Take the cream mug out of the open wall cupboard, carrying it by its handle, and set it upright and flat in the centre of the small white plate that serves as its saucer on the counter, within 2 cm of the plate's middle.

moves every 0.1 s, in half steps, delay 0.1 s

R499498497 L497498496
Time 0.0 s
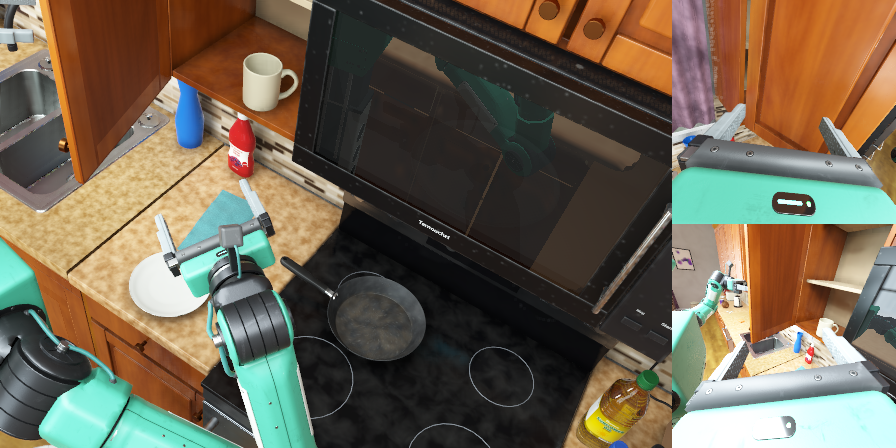C548 R479669407459507591587472541110e521752336 L395673510596507526527497404110e274727520

R498502510499504502500
R498508528496508503500
R501516554492516503500
R504524580488522506500
R503530597487528509500
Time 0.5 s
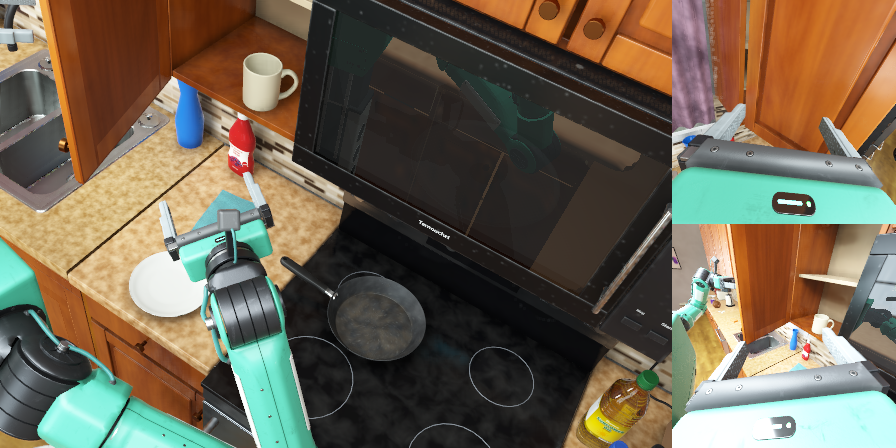C548 R480671416467511594591476534110e521750333 L395673510596507526527497404110e273726519

R504532604486530511500e517432488
R504532604487530509500e525436532
R505532606487532509500e533450575 L497500501
R505534606486532511500e531466612
R505534606486532511500
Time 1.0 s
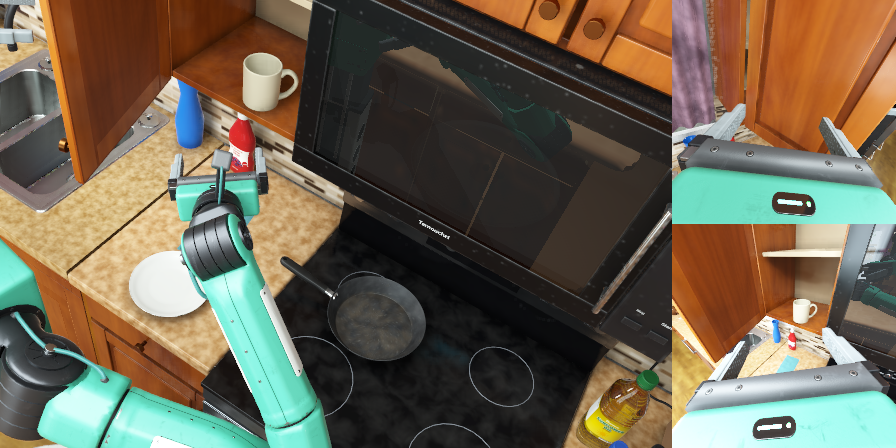C548 R482680445493522597599488510110e527734337 L395673510596507526527497404110e274726519

R503532605484532510500
R502532603485532508500
R502532603487532509500
R502534603486532511500
R503534601484532510500
